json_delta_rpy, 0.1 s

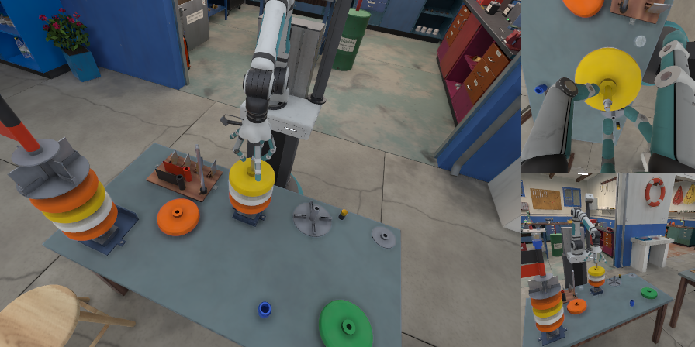R 452 76 351, 1 0 -100, -74 67 -1, 54, tips 0 -35 146, 106 -34 135, 21 28 147, -21 28 147, -106 -34 136. Base. Camera 1009 274 913, -65 -19 -74, -37 93 8

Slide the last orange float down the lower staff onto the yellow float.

{"arm": {"position": {"x": 0.2, "y": -0.1, "z": 7.9}, "grip": 0.35, "index": {"index_x": 2.3, "index_y": -0.9, "index_z": -2.1}, "little": {"little_x": -2.0, "little_y": -0.1, "little_z": -1.4}}}
